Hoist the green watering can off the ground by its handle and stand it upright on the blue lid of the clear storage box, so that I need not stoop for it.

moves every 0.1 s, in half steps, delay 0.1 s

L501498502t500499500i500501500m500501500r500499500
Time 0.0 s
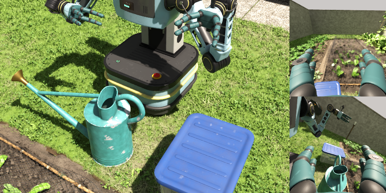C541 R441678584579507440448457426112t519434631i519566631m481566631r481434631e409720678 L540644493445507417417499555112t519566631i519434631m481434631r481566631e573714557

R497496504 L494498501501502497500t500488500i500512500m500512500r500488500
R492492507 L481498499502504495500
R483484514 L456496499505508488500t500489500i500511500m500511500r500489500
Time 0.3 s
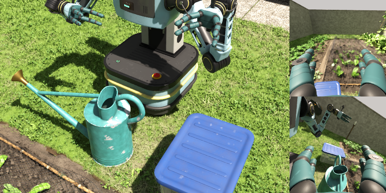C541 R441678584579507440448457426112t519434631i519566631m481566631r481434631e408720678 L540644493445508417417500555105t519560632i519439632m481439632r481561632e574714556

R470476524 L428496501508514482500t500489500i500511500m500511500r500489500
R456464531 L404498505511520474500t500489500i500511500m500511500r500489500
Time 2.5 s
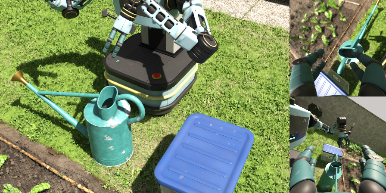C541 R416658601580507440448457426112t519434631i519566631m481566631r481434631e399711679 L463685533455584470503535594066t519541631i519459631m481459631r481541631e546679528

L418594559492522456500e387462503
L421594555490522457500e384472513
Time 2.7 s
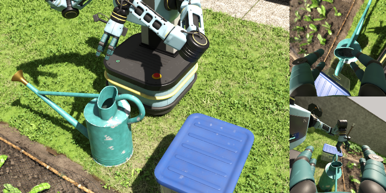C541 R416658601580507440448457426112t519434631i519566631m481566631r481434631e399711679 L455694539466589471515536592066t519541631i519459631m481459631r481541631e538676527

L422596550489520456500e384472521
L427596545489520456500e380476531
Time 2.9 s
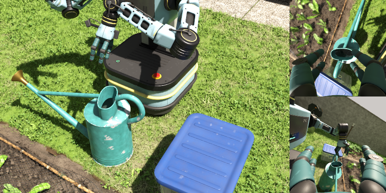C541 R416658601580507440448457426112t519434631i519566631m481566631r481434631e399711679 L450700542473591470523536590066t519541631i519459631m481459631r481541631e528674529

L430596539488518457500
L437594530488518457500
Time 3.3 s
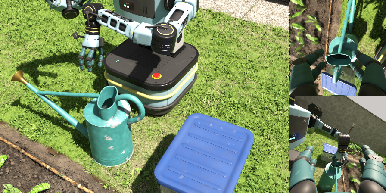C541 R416658601580507440448457426112t519434631i519566631m481566631r481434631e398711679 L440715548493594466540534585066t519541631i519459631m481459631r481541631e510673536

L470574503488512466500
L482558496492510473500
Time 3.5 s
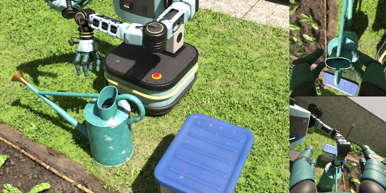C541 R416658601580507440448457426112t519434631i519566631m481566631r481434631e398711679 L437722549502593462547533582066t519541631i519459631m481459631r481541631e504674540

L490542494494506481500
L497526495
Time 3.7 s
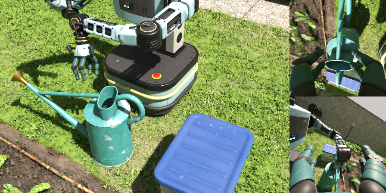C541 R416658601580507440448457426112t519434631i519566631m481566631r481434631e398711679 L435726548508591460551531580066t519541631i519459631m481459631r481541631e501675542

hold
hold
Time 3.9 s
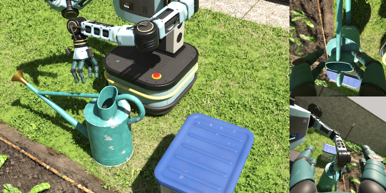C541 R416658601580507440448457426112t519434631i519566631m481566631r481434631e398711679 L435728548511590459553530579066t519541631i519459631m481459631r481541631e500675543

hold
hold
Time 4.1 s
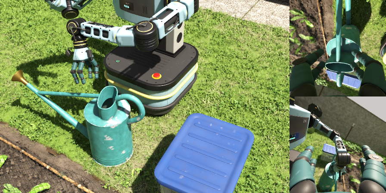C541 R416658601580507440448457426112t519434631i519566631m481566631r481434631e398711679 L435729548511590459553530579066t519541631i519459631m481459631r481541631e500675543

hold
hold
R503498501
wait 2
L503508496t500495500i500505500m500505500r500495500
L504520491
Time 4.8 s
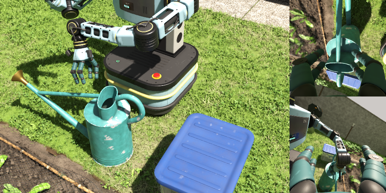C541 R416658601580507440448457426112t519434631i519566631m481566631r481434631e398711679 L435729548511590459553530579066t519541631i519459631m481459631r481541631e501676543

L508542482t500495500
L511560474t500495500i500505500m500505500r500495500
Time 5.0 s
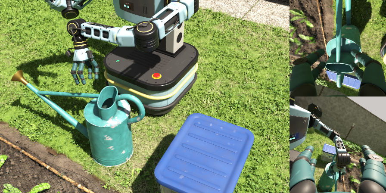C541 R416658601580507440448457426112t519434631i519566631m481566631r481434631e398711679 L435731547511590459553530579059t519537631i519462631m481462631r481537631e501677543

L512572468t500495500i500505500m500505500r500495500e513522495
L513576465t500495500i500505500m500505500r500495500e514528497
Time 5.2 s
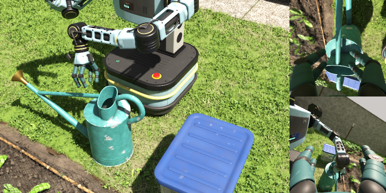C541 R416658601580507440448457426112t519434631i519566631m481566631r481434631e398711679 L436735545511590459553530579054t519535631i519465631m481465631r481535631e502679542

L511570466500500500500t500495500i500505500m500505500r500495500e511524499
L510562472t500495500i500505500m500505500r500495500
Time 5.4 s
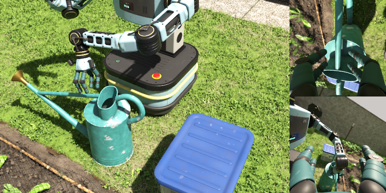C541 R416658601580507440448457426112t519434631i519566631m481566631r481434631e399711679 L437741542511590459553530579048t519532631i519467631m481467631r481533631e503681542

L507546480t500495500i500505500m500505500r500495500
L506532485t500495500i500505500m500505500r500495500
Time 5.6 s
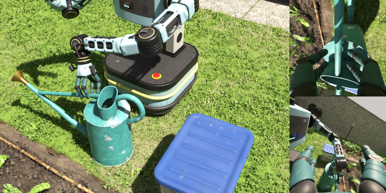C541 R416658601580507440448457426112t519434631i519566631m481566631r481434631e399711679 L438747540511590459553530579041t519528631i519471631m481471631r481529631e504682542

Lt500495500i500506500m500506500r500494500
Lt500495500i500506500m500506500r500494500
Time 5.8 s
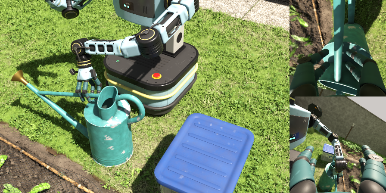C541 R416658601580507440448457426112t519434631i519566631m481566631r481434631e399711679 L438749539511590459553530579037t519526631i519473631m481473631r481527631e504683542

Lt500495500i500506500m500506500r500494500
L502500499t500495500i500506500m500506500r500494500
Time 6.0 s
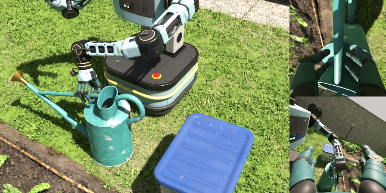C541 R416658601580507440448457426112t519434631i519566631m481566631r481434631e399711679 L438749539511590459553530579031t519523631i519476631m481476631r481524631e504683542

Lt500495500i500506500m500506500r500494500
Lt500495500i500506500m500506500r500494500
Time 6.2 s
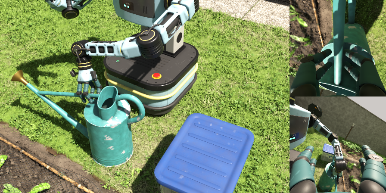C541 R416658601580507440448457426112t519434631i519566631m481566631r481434631e399711679 L438750539511590459553530579025t519520631i519479631m481479631r481521631e504683542

Lt500495500i500506500m500506500r500494500
Lt500495500i500506500m500506500r500494500
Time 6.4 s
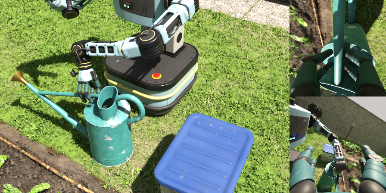C541 R416658601580507440448457426112t519434631i519566631m481566631r481434631e399711679 L438750539511590459553530579018t519517631i519483631m481483631r481517631e504683542

Lt500495500i500506500m500506500r500494500
Lt500495500i500506500m500506500r500494500
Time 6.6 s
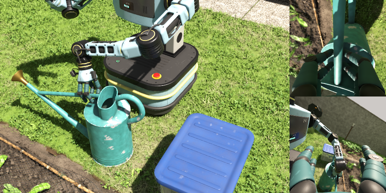C541 R416658601580507440448457426112t519434631i519566631m481566631r481434631e399711679 L438750539511590459553530579012t519514631i519486631m481486631r481514631e504683542

Lt500495500i500506500m500506500r500494500
Lt500495500i500506500m500506500r500494500
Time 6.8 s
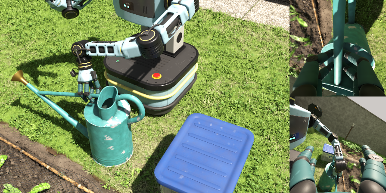C541 R416658601580507440448457426112t519434631i519566631m481566631r481434631e399711679 L438750538511590459553530579006t519511631i519489631m481489631r481511631e504683542

Lt500495500i500506500m500506500r500494500
Lt500498500i500502499m500502499r500498499
